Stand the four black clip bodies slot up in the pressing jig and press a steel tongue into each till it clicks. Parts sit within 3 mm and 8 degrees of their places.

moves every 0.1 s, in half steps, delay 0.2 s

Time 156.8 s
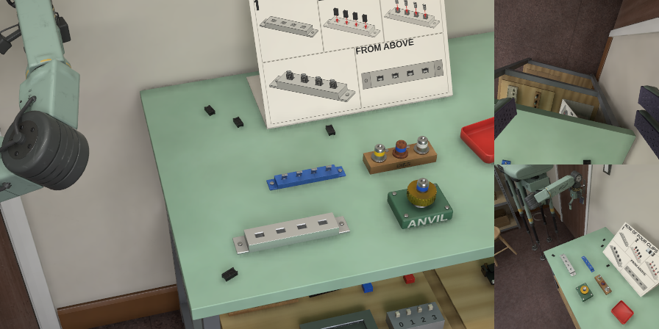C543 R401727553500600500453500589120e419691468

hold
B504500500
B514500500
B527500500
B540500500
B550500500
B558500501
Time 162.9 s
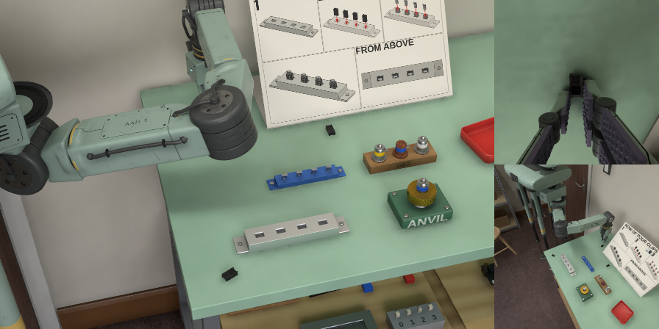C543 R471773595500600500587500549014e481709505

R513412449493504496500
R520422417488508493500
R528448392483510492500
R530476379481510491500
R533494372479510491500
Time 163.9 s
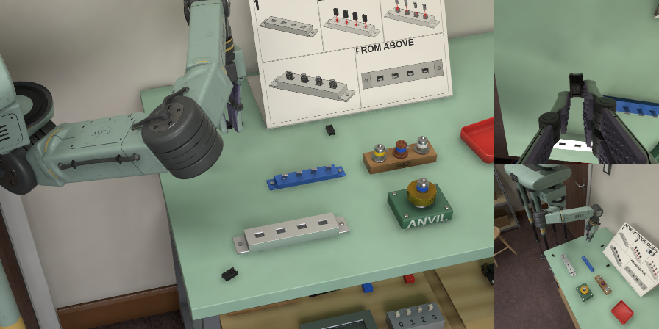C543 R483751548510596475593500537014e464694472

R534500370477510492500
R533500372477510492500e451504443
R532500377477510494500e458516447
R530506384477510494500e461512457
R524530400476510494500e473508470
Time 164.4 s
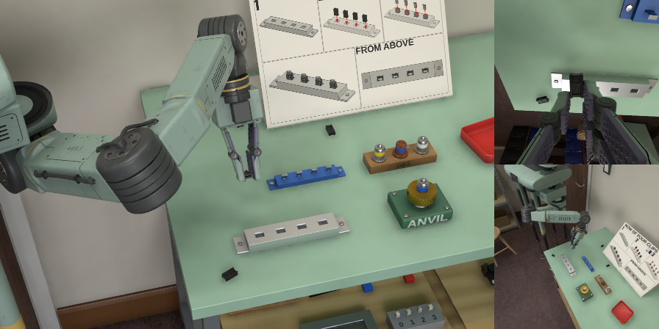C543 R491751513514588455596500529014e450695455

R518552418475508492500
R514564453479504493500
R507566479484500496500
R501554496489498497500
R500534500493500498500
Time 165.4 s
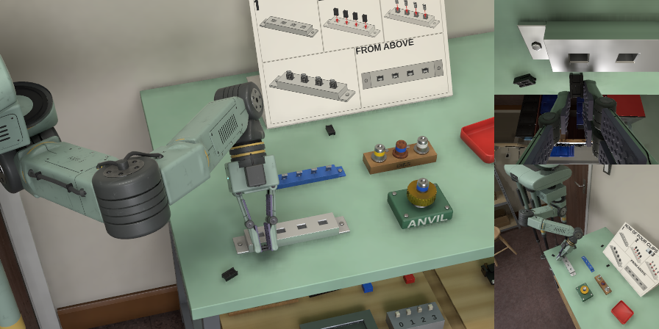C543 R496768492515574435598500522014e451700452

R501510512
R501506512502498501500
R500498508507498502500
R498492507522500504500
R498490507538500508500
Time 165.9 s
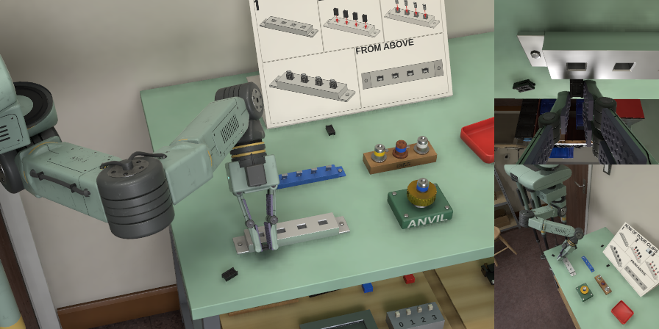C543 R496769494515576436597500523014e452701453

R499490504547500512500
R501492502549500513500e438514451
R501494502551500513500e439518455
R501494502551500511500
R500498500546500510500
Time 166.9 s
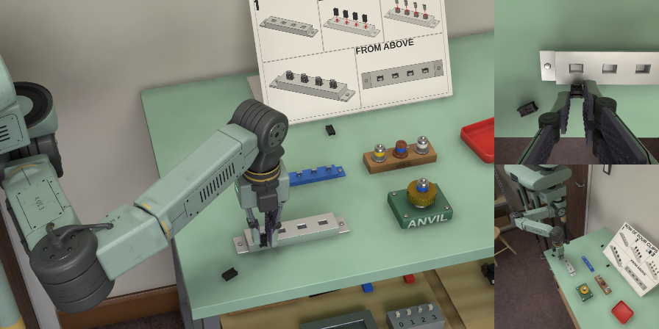C543 R496765495500600501597499523014e430715434

R497494511
R495496520
R494498524
R494502523
R496504516
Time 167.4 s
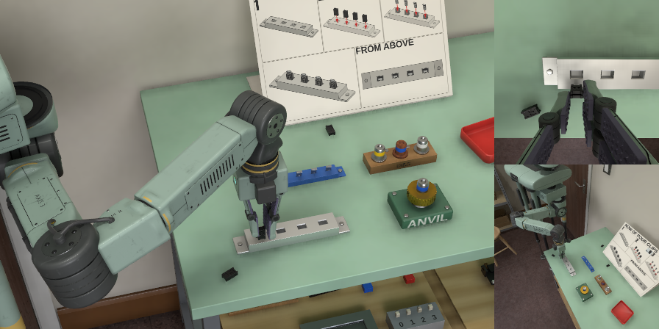C543 R495763499500600500597500523014e432714435

R498506509
R499510504
R500512500
R499514498
R499514498
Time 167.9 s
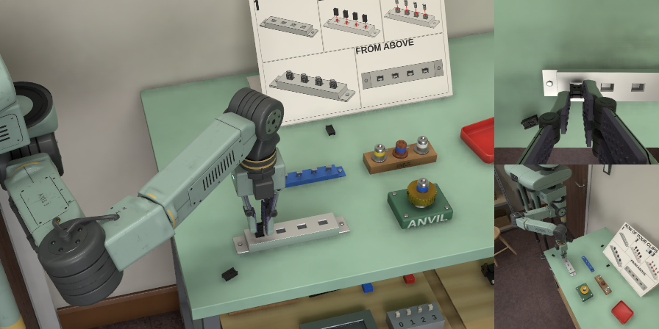C543 R495765501500600500597500523014e433714435

R500512500
R500508500
hold
R500502500
hold
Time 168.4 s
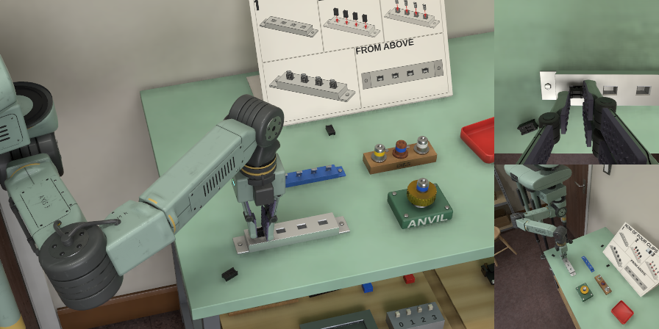C543 R495768501500600500597500523014e433716435

hold
R500500500500500500507
hold
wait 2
R500492500
R500478500
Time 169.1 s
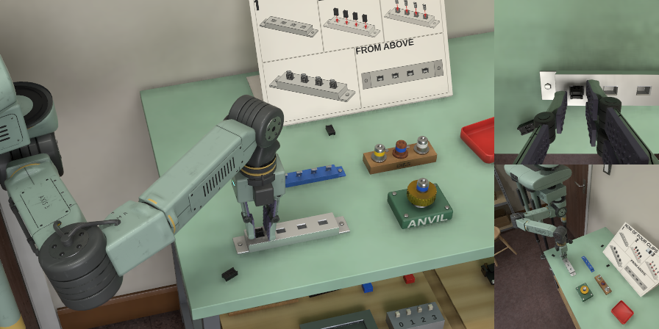C543 R495768501500600500597500523021e433716435

R496456495500508500507
R490436486500524500500
R480440472500542500500
R468466459501562502500
R459490449501580502500
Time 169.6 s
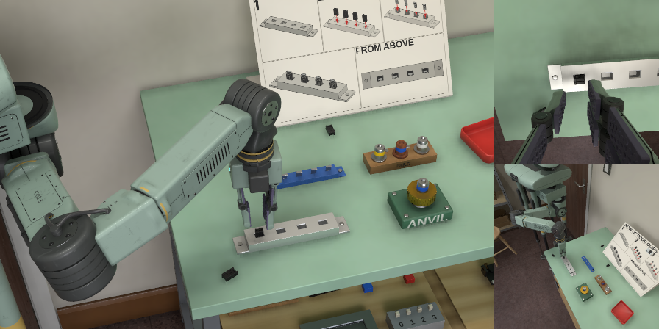C543 R492756498501600500600499506028e429709435

R455498444500590500500
R456500446500586500500
R461500451501576502500
R471510463501560502500
R480528474500542500500
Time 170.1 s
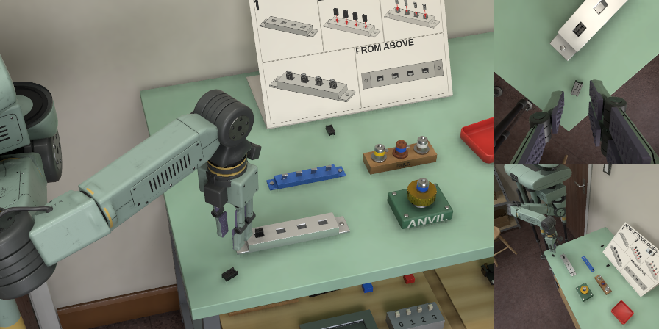C543 R481754484500600500576500436028e408703431

R487536485500524500500
R494534493
R499522498
R500510500500500500500
hold
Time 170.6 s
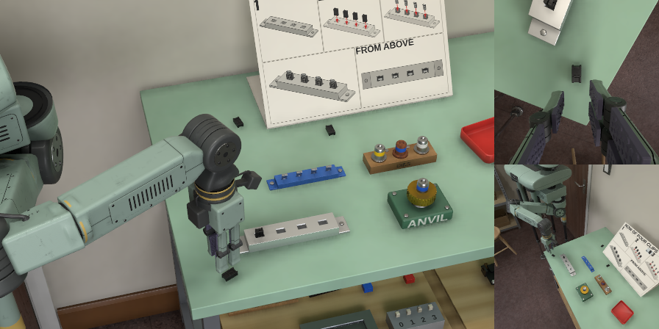C543 R478762480500600500561500421028e403705429

hold
hold
R510508507
R519518515
R526530520498500501500
R527536522
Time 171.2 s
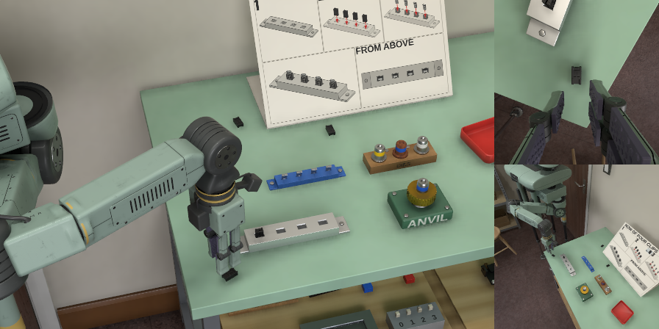C543 R479763481500600501561500421028e406705430

R519538517
R508536508
R502528501
R500520500
R500510500
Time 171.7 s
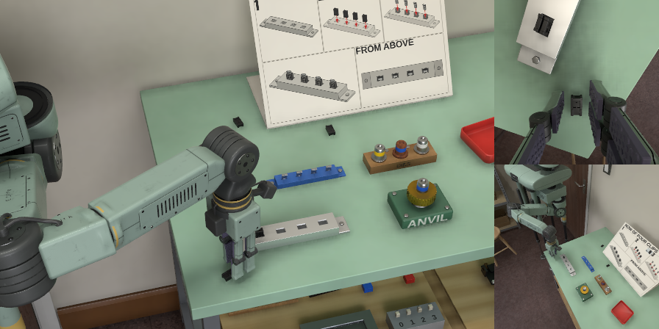C543 R484773485500600500561500421028e413708430

hold
R500500500
R500500500500500500484
hold
hold
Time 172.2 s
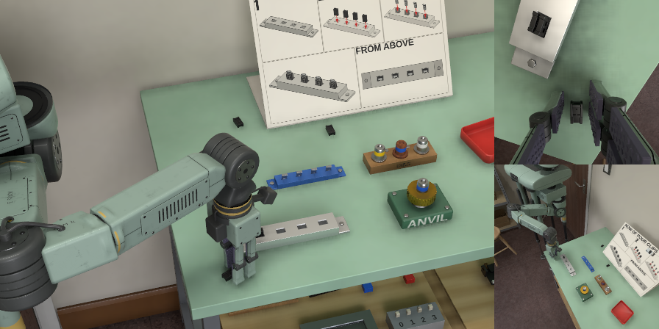C543 R484775485500600500561500421027e413709430

hold
hold
hold
R500500500500500500497
hold
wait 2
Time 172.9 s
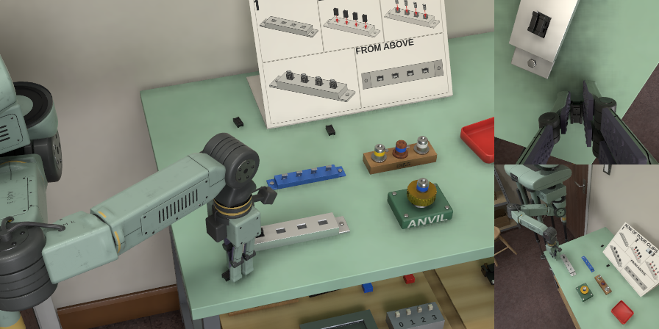C543 R484775485500600500561500421014e413709430

hold
R500486500
R500466500500502500500
R502438501501510498500
R507418504505520495500
R519424509507546488500e486470508
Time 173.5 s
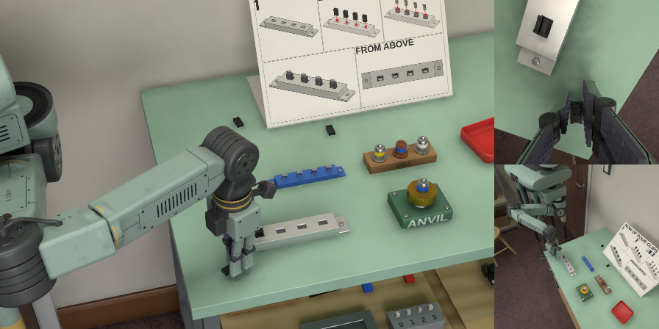C543 R484768485501600500558500419014e412706431

R531446514509572479500e490492501
R536470517508588475500e496498499
R536490517505590472500e509502502
R536500517498588471500e526502503
R538500516496590472500e549496513
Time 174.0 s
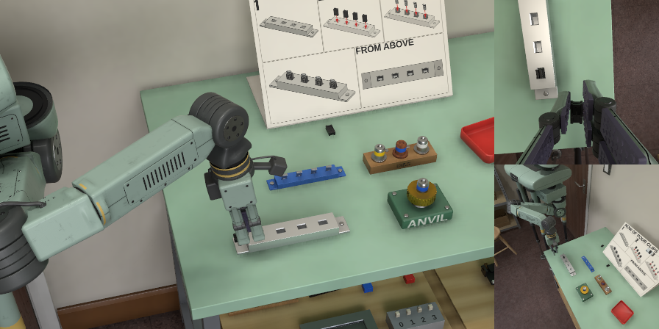C543 R492755489520598498498499400013e410702432

R537500514490590472500e574488525
R535500513485590475500e594486538
R533498514481588478500e607480555
R531500514480584481500e611480569
R526510511477574486500e604484573
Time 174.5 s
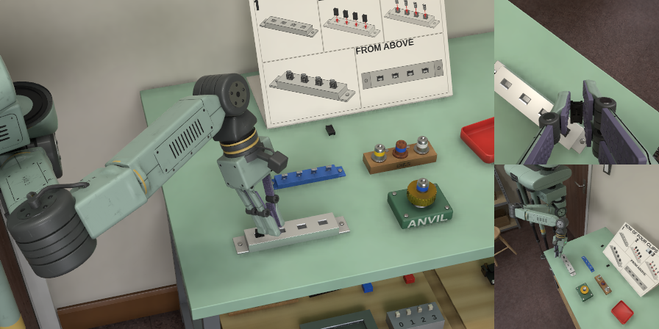C543 R502755492529589465424499435013e432699440

R522524511476562488500
R514542506478540489500
R505556503481518493500
R500552500487508497500
R500532500491502498500
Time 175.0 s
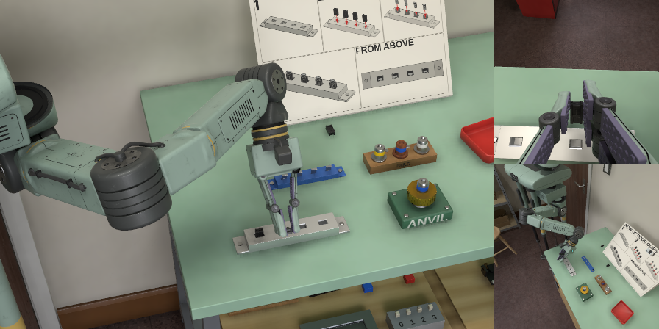C543 R507763494515577438403500477013e453698456

R500514500
hold
hold
hold
R498506507
R497510511502500501500
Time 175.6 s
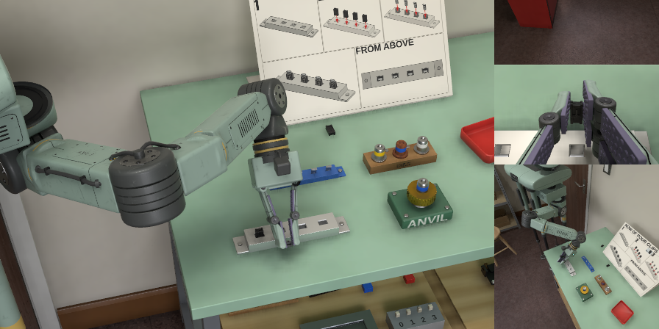C543 R507768494515574434402500478013e456700457

R497506511
R498498509507500502500
R498492507522500504500
R498488507540500508500
R498488509547498512500
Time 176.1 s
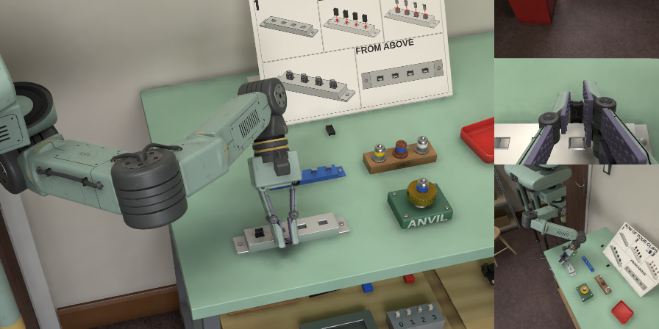C543 R506769496513579440402500478014e455701455

R499492504549498513500
R499496502549500511508
R498496501549500511507
R500498500547500512500e466560460
R502500499540500510500
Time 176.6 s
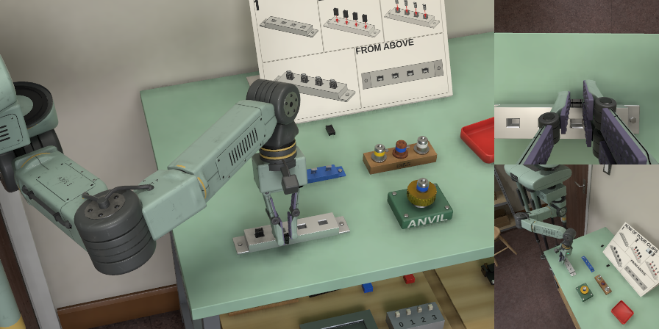C543 R506766497504598481403500477014e443711442

R500496500524502506500
R500488500
R500484500
R499488502
R497494511
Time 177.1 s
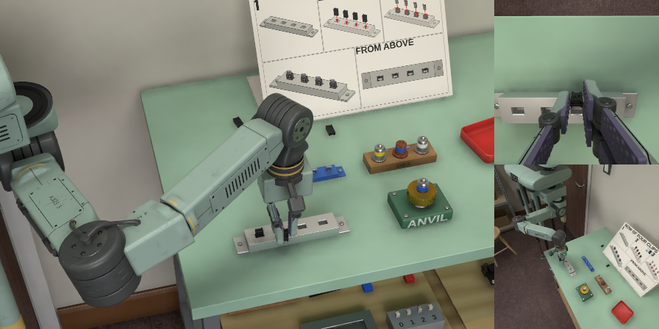C543 R506764497500600500402500478014e439717438

R495498520
R494500524
R494502523
R496504516
R498506509
